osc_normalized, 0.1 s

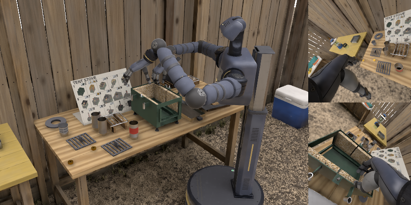R 474 -232 950, -4 -1 -100, 73 68 -4, 26, tips 14 26 125, 21 67 126, 4 66 126, -13 65 122, -28 64 110. L 566 273 1174, 0 0 -100, -100 0 0, 96, tips 15 12 123, 21 -106 124, 4 -106 125, -13 -107 122, -28 -104 102. Base. Camera 383 1766 1836, 6 -89 -46, -100 -7 1

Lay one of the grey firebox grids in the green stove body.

[-0.002, -0.001, 0.093, 0.000, 0.000, 0.000, 0.37, 0.000, 0.000, 0.000, 0.000, 0.000, 0.000, 0.000, 0.000, 0.000, 0.000, 0.000, 0.000, 0.000, 0.006, 0.000, 0.000, 0.000, 0.000, 0.000, 0.000, 0.000, -1.00, 0.000, 0.000, 0.000, 0.000, 0.000, 0.000, 0.000, 0.000, 0.000, 0.000, 0.000, 0.000, 0.000, 0.000, 0.000, 0.000, 0.000, 0.000]
